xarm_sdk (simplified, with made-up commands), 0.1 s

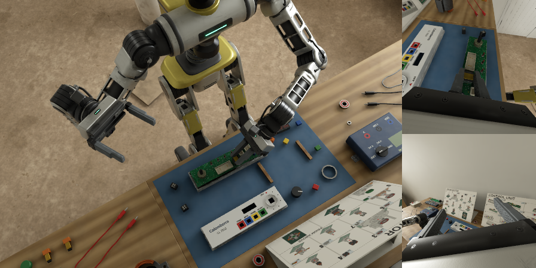R 353 -365 1265, 88 48 -7, 48 -86 17, 110. L 399 -111 919, 2 -78 -62, -99 6 -10, 22. Base. Camera 767 -363 1958, -43 17 -89, 51 86 -9
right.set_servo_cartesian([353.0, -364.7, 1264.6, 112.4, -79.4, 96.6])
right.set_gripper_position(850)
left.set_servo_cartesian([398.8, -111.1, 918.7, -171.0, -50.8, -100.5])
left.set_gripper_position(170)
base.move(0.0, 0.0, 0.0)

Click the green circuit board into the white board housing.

right.set_servo_cartesian([352.9, -364.6, 1264.6, 112.3, -79.4, 96.7])
left.set_servo_cartesian([398.9, -110.6, 919.3, -170.9, -50.5, -100.2])
left.set_gripper_position(0)
base.move(-0.1, 0.0, 0.0)
